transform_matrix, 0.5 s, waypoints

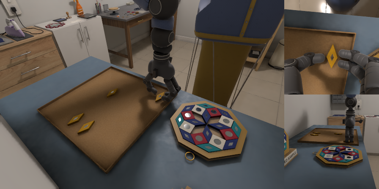R 615 -212 17, 0 0 -100, 16 99 0, 32, tips 0 -28 159, 15 26 160, -15 27 161. Camera 1103 -26 461, -67 -38 -64, -46 89 -5
matrix: -0.987 0.159 -0.002 0.615 0.159 0.987 -0.003 -0.212 0.001 -0.003 -1.000 0.017; gripper: 0.032; thumb: 0.000 -0.028 0.159; index: 0.015 0.026 0.160; middle: -0.015 0.027 0.161

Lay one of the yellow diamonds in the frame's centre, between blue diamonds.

matrix: -0.987 0.162 -0.001 0.615 0.162 0.987 -0.003 -0.212 0.001 -0.003 -1.000 0.013; gripper: 0.029; thumb: 0.000 -0.025 0.159; index: 0.015 0.024 0.160; middle: -0.015 0.024 0.160
